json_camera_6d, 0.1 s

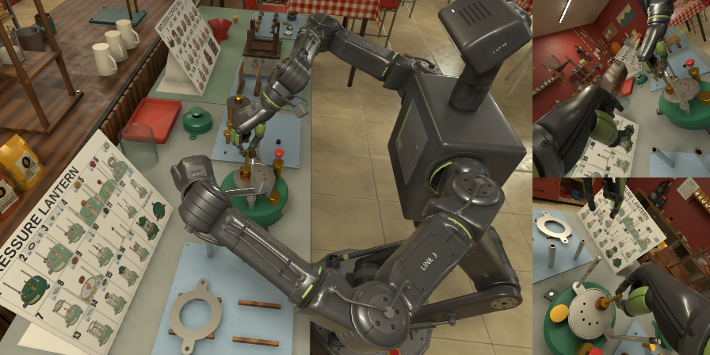R -50 -68 932, -10 72 69, -93 17 -32, 0, tips 10 38 124, 18 55 125, 6 45 70, -10 42 62, -22 41 56. L -136 23 766, -16 39 91, 26 90 -34, 24, tips 15 -20 124, 15 -74 125, 7 -44 74, -10 -40 66, -21 -39 60. Base. Camera 808, 5 -71 -71
{"right": {"position": [-0.050, -0.068, 0.932], "rotation": [0.344, 0.677, -0.650, -0.933, 0.170, -0.317], "gripper": 0.000, "thumb": [0.010, 0.038, 0.124], "index": [0.018, 0.055, 0.125], "middle": [0.006, 0.045, 0.070], "ring": [-0.010, 0.042, 0.062], "little": [-0.022, 0.041, 0.056]}, "left": {"position": [-0.136, 0.023, 0.766], "rotation": [0.952, -0.187, 0.242, 0.263, 0.904, -0.338], "gripper": 0.024, "thumb": [0.015, -0.020, 0.124], "index": [0.015, -0.074, 0.125], "middle": [0.007, -0.044, 0.074], "ring": [-0.010, -0.040, 0.066], "little": [-0.021, -0.039, 0.060]}, "base": [0.000, 0.000, 0.000]}

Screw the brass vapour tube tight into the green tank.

{"right": {"position": [-0.050, -0.069, 0.933], "rotation": [0.343, 0.678, -0.650, -0.934, 0.169, -0.316], "gripper": 0.000, "thumb": [0.019, 0.049, 0.120], "index": [0.018, 0.045, 0.121], "middle": [0.006, 0.045, 0.069], "ring": [-0.010, 0.042, 0.062], "little": [-0.021, 0.041, 0.056]}, "left": {"position": [-0.135, 0.022, 0.766], "rotation": [0.952, -0.186, 0.242, 0.263, 0.904, -0.339], "gripper": 0.023, "thumb": [0.015, -0.020, 0.124], "index": [0.015, -0.074, 0.125], "middle": [0.007, -0.044, 0.074], "ring": [-0.010, -0.040, 0.066], "little": [-0.021, -0.039, 0.059]}, "base": [0.000, 0.000, 0.000]}
